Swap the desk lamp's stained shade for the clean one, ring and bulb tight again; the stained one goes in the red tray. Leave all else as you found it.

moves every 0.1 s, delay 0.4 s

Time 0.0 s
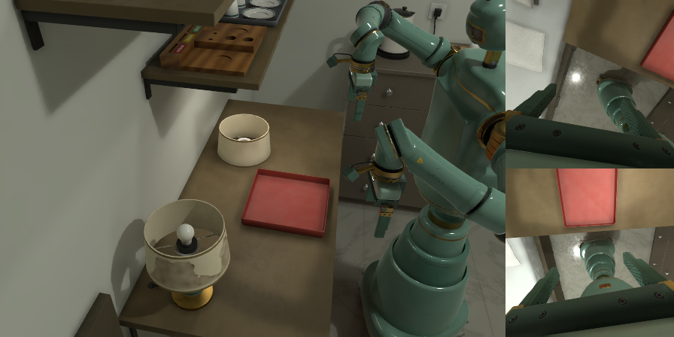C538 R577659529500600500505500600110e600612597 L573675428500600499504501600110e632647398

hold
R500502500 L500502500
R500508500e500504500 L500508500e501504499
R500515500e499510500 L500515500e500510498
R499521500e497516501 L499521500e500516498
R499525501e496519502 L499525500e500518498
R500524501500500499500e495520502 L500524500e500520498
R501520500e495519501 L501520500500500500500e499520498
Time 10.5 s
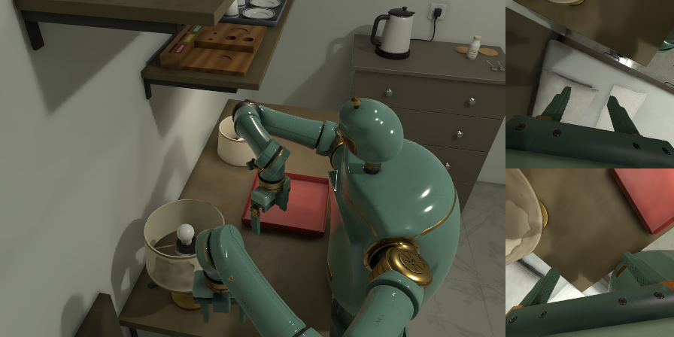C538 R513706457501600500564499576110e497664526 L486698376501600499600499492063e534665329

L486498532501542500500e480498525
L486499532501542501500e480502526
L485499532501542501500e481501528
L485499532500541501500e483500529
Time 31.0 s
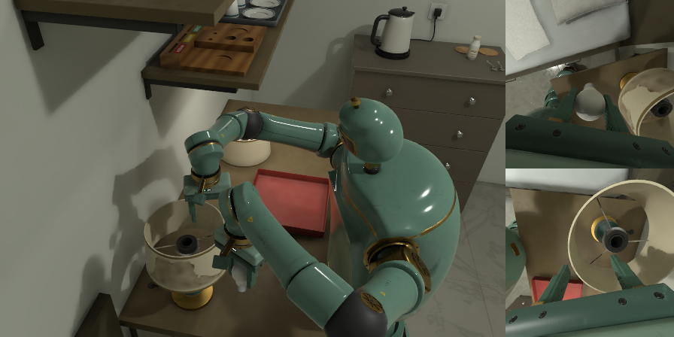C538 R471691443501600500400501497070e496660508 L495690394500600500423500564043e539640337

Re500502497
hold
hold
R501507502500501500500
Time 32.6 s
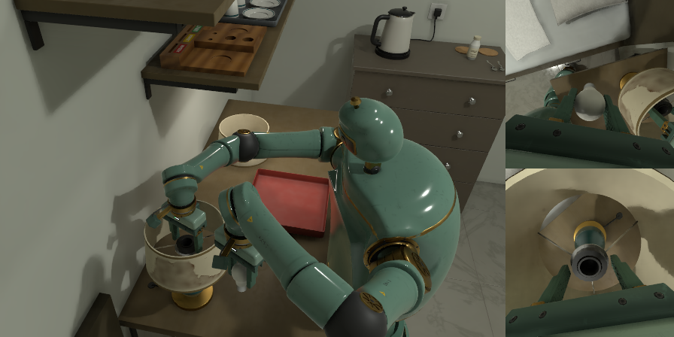C538 R457714441500600500418500557070e494675501 L495690394500600500423500564043e539640337

hold
R501499500
R501499500500498500500
R501499500500488500500
R501499500500476500500
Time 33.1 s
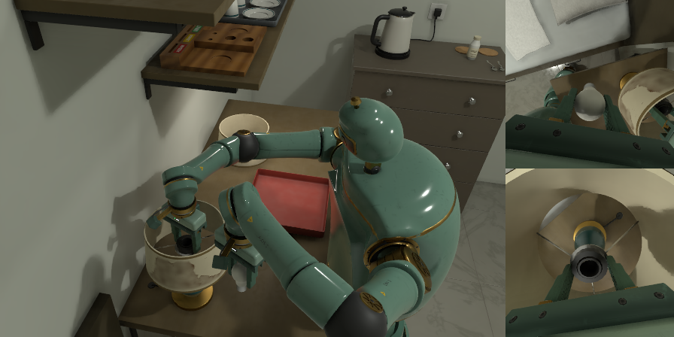C538 R457714441500600500418500557056e494676501 L495690394500600500423500564043e539640337

R501499500500462500500
R501499500500451500500
R501499500500447500500
R502499500500446500500
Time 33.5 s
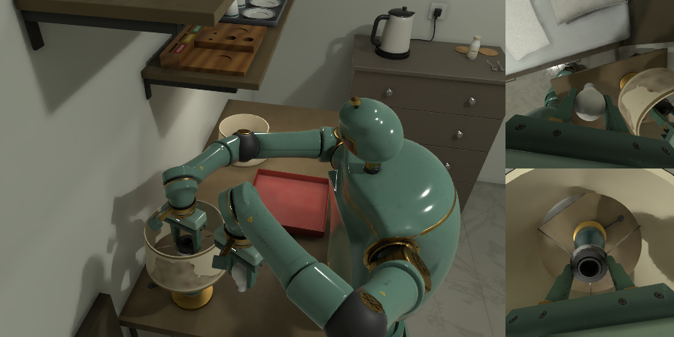C538 R457714441500600500411500546056e494675501 L495690394500600500423500564043e539640337

R502499500500446500500
R502499500500446500500
R503499500500445500500
R503499500500445499500
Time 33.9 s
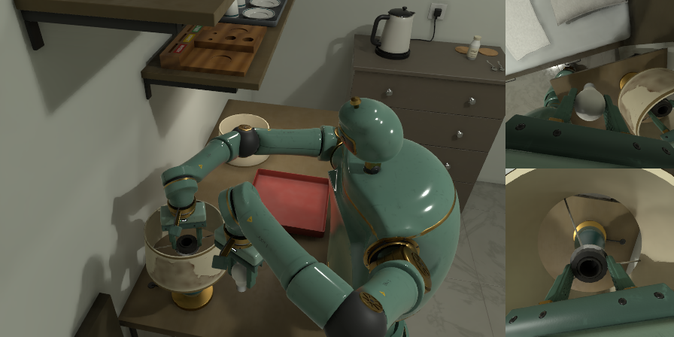C538 R457714442500600500403500474056e495672502 L495690394500600500423500564043e539640337

R503499500500446499500e501498501
R503499501500446499500
R503499501500446499500
R504499501500446499500
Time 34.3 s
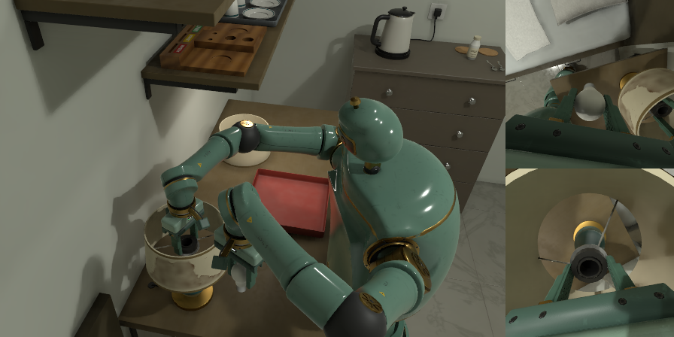C538 R457714441499600500455500411056e495668502 L495690394500600500423500564043e539640337

R503499502500446499500
R503499502500445499500
R503499502500445499500
R503499502500446499500
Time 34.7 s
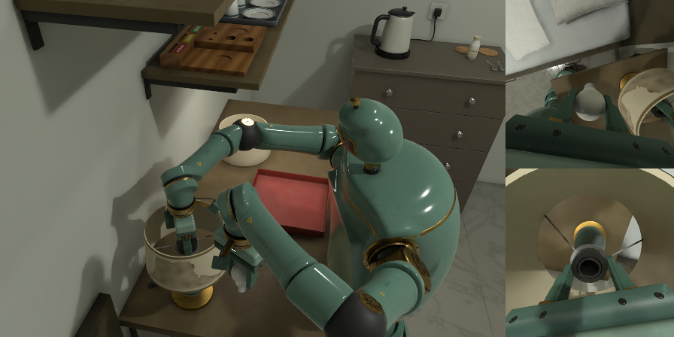C538 R457714441499600500535500406056e495666502 L495690394500600500423500564043e539640337

R503499503500446499500
R502499503500446499500
R502499503500446499500
R502499503500446499500
